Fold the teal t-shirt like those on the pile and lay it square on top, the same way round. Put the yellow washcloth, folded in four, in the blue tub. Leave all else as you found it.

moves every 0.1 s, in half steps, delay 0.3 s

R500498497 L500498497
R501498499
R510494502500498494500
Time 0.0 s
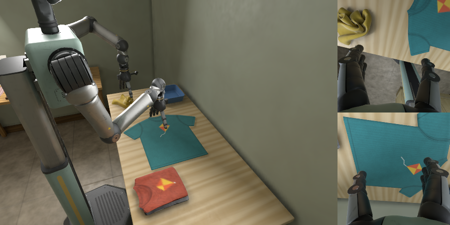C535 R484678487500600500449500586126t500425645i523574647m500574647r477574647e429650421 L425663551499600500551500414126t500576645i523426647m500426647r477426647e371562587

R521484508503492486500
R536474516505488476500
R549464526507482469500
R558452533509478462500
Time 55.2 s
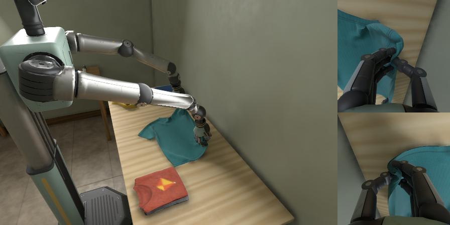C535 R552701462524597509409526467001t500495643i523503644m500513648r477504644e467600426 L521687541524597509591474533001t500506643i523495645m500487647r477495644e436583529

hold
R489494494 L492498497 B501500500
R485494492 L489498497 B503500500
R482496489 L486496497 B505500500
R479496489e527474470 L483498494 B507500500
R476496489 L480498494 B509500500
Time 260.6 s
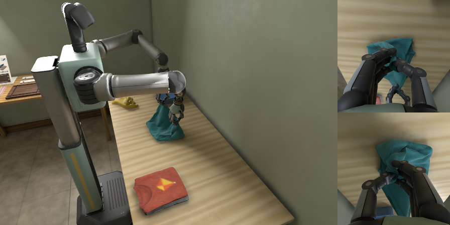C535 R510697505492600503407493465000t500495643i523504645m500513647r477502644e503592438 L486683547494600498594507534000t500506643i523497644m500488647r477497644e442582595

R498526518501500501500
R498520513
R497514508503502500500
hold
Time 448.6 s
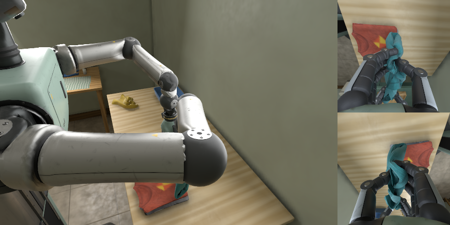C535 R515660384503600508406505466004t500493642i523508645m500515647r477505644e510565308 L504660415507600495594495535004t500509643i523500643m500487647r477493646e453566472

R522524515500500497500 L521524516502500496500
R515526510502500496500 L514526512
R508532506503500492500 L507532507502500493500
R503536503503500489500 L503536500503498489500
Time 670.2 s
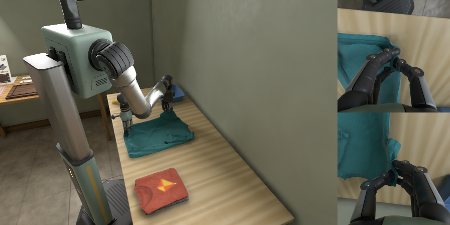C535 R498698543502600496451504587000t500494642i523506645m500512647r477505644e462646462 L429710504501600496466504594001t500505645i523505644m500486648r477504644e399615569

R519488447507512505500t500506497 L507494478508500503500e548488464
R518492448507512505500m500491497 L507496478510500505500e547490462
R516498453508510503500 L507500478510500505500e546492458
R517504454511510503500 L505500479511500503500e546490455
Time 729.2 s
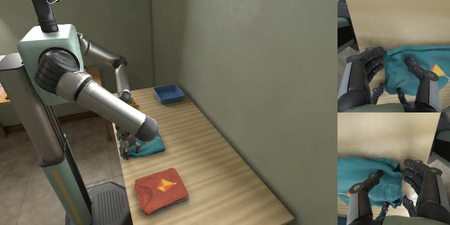C535 R442719456508599510406511467048t500466645i523531646m500532647r477532647e476617390 L431718489513599498593488535049t500534645i523469646m500467647r477468647e417615559

Rt500502500i500499501m500498500r500498500 Lt500498501i500500501m500503500r500502500
Rt500505499i500498500r500497499 Lt500497500i500501500m500502500
R499504499502500496500t500510498i500496499m500495499r500495499 L497504500499500496500t500493499i500503500m500504499r500504499
Rt500514497i500493499m500493499r500493499 Lt500489498i500507499m500506499r500506499
R500502500503500497500t500512497i500492499m500493498r500493499 L500502500500500497500t500491498
R501502499503500497500t500510498i500493500m500493499r500493499 Lt500488497i500509499m500507499r500507499
Rt500508498i500494500m500494499r500494499 L499500499500500497500t500490497i500507499m500507499r500507499
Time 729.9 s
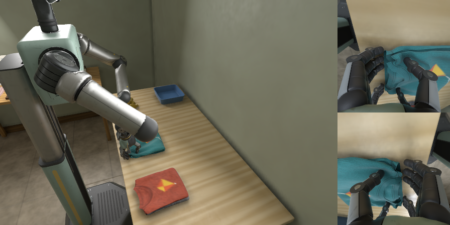C535 R442719456510599510407512467037t500473644i523529645m500528646r477528646e476617390 L430718489514599498593487535040t500529644i523470646m500471646r477472646e416615560

R496502498t500507499i500494500m500495500r500495500 L497502500t500491498i500506499m500506499r500506499
R497502500501500499500t500506499i500495500m500495500r500495500 L496502498500500497500t500493499i500505500m500505500r500505500
Rt500505499i500495500m500495500r500495500 Lt500494499i500505500m500505499r500505499
R499504499500500497500t500505499i500496500m500495499r500496499 L497502500501500499500t500495499i500504500r500505499
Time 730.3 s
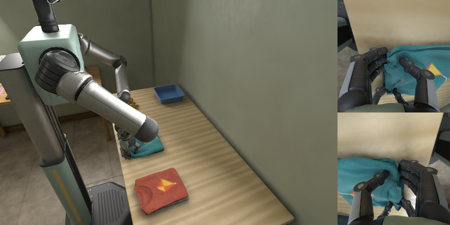C535 R442719455511599511407514467020t500483642i523521645m500521645r477520645e476617390 L431719489516599498593486535022t500519642i523479645m500479645r477479645e416616560

R499504499502500496500t500505499i500496499m500495499r500496499 L500502500502500496500t500495499i500504499m500505499r500505499
R499504499502500496500i500497500 L499502499t500495499i500503500r500504500
R497504500502500496500t500504500i500497500m500496500r500497500 L497504500502500496500t500495499i500503500m500504500
R497502500502500496500r500497500 L497502500502500496500t500495499m500504500r500503500
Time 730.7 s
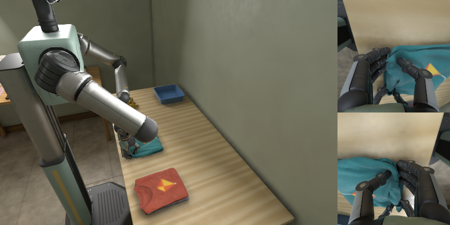C535 R443719456513599512407516467011t500487641i523516644m500516645r477516645e475617390 L431719489518598499592484535015t500515642i523484645m500482645r477484645e416616560

R499502499502500496500t500504499i500498501m500497500r500497500 L497502500502500496500t500495499i500502500
R499504499502500496500t500505499i500498501m500496500r500497500 L497504500502500496500t500494499i500502500m500504500r500503500
R497504500503500494500i500498500m500496499r500497499 L497504500503500494500i500502500m500505499
R497504500503500494500t500505498i500498500m500496499r500496499 Lt500493498i500502500r500503499
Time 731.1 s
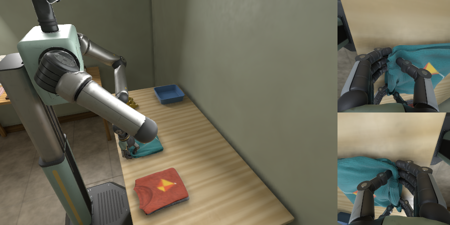C535 R443720456516598513407519467007t500489642i523513644m500514645r477513645e475618389 L431719489521598500592480535012t500514642i523487645m500484645r477486645e415616560

R499504499502500496500t500505498m500496499 L500504500502500496500i500502500m500505499r500504499
R499504499502500496500 L500504500502500496500i500502500
R499504499502500496500t500505499i500499500 L499504501503500494500t500493498m500505499
R499504499502500496500 Li500502500
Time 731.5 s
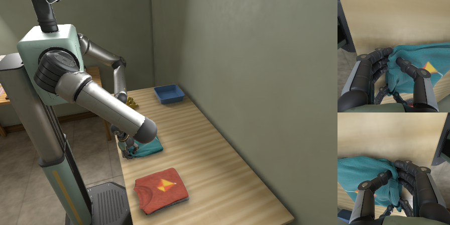C535 R443720456519597514408523468004t500490641i523510644m500512645r477510644e475618389 L431719488524597501591477535010t500513642i523489645m500485645r477487645e415617559

Lm500505499
Rt500505498i500499500m500496499r500498500 Lt500492497r500503499
Rt500506498 L500502500m500505499
hold
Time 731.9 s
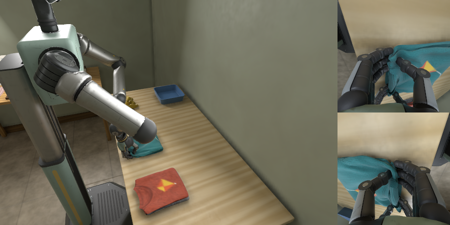C535 R442720456522596515409526468003t500490642i523509644m500512645r477510644e474618389 L431719488527596503590474534010t500513643i523490645m500486645r477488645e415617559

Ri500499500r500498500
hold
R499500499m500495499 L499500501
R501492499501500499500i500499500 L499494501500500497500i500502499
R501484499t500506498r500498499 L501486501m500506499
R503478500502500496500i500498500 L504478502502500496500r500504500
R504474502502502496500m500494499r500497499 L504474502
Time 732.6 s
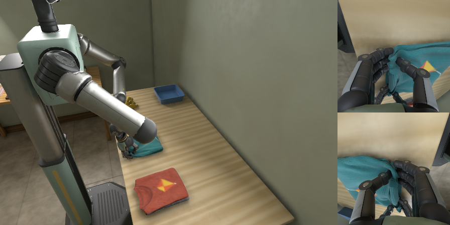C535 R443719456522596515409526468003t500492642i523508644m500512645r477509645e475618389 L431719489527596503590473534008t500512643i523491645m500486646r477489645e415617559

R506470503502502496500t500506498 L503472503500498497500t500494498m500506498
R507470502i500498500 L507470505502498496500t500493498i500502500r500503499
R508468503502500496500m500493498r500498500 L508468503
R513464505502500496500i500498500r500498500 L511466503502500496500r500503499
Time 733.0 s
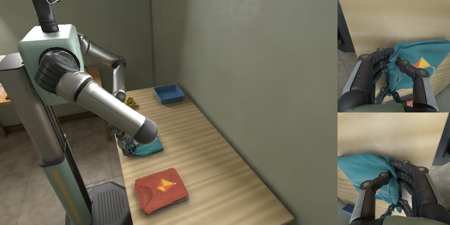C535 R444714456525596516409529469002t500492642i523507644m500512646r477507644e475617388 L432714489529596503589471535006t500510642i523491644m500487646r477490645e414616561

R517462506502500496500t500507497 L517462506503500494500t500493497i500503499m500507498r500504499e506492500
R520460506502502496500m500492497r500497499 L521458508e511492498
R521458508500502494500i500498499 L522456507502498496500e513492496
R518462508500500494500 L520462506502498496500
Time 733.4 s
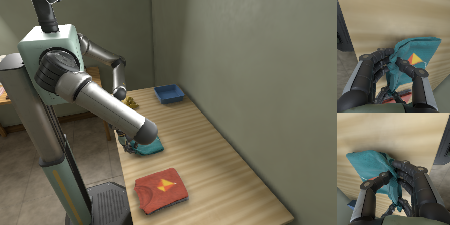C535 R447706457527595518410531469001t500493642i523506645m500512646r477507645e475617386 L435706491532594504588468534005t500510643i523492645m500487646r477491645e414616561

R511476506 L510478505t500492497i500502500
L501494501501500499500
Ri500499500 Lm500508498
Lr500503499
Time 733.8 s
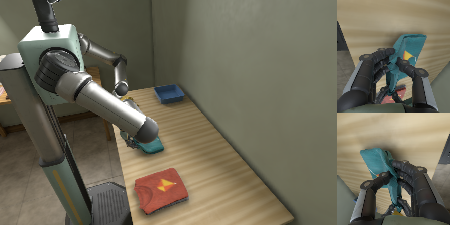C535 R451699459530594518411534470001t500493643i523505644m500512646r477506645e476616388 L439699492534594505587466535005t500510643i523493644m500487646r477492645e416614561

L499498499i500502499r500504499
hold
R496500498 Lt500491496i500503499
Lm500509497
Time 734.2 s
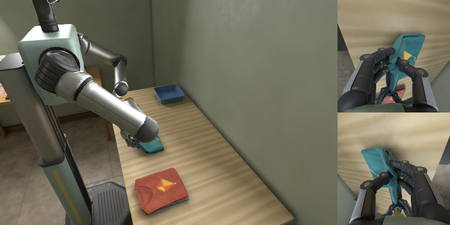C535 R451699459530594518411534470001t500493643i523505644m500512646r477506645e476616388 L439699492535594506587466534005t500510643i523494645m500487647r477492645e416614561

hold
hold
R510480505501500499500e518478513 L510482502e518480499
R524464511e530458527 L522466507500500497500e538460497
R532458514502500496500e534448531 L531460510502500496500e545448499
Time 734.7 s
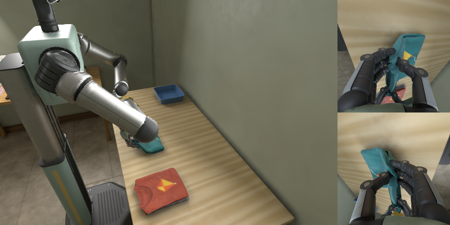C535 R451699458530594518411534470001t500493643i523505644m500512646r477506645e476616388 L439699492535594506587466534005t500510643i523495645m500487647r477493645e416614561

R531460513e531448531 L529462511e541446497
R529460511500502497500e531444528 L528460510501500499500e538442497
R528460512500502497500e529440525 L528460510502500496500e538440500
R529460514502500496500e526438522 L531460510e533436500
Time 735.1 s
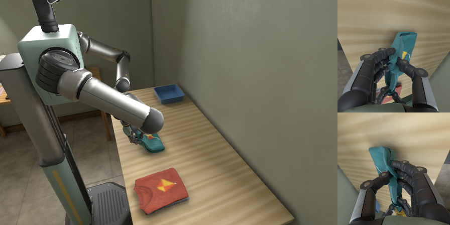C535 R457691461532593519412536470001t500493643i523505644m500512646r477506645e482606394 L445691494537593506587464534005t500510643i523495645m500487647r477493645e425604560

R531460513e525438518 L531460510501500499500e528434501
R531460513500500497500e522436515 L532460511501500499500e526436498
R531462513502500496500e518436513 L531462513502498496500e523438501
R533462513e515436510 L532462511e517432498
